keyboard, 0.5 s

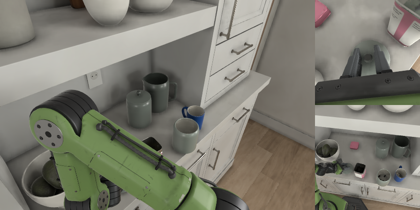R -122 632 426, -3 72 70, 100 0 4, 30. Camera 1594, 1 61 79, 100 -2 0

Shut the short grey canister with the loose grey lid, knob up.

> a1 r11 w1 x30
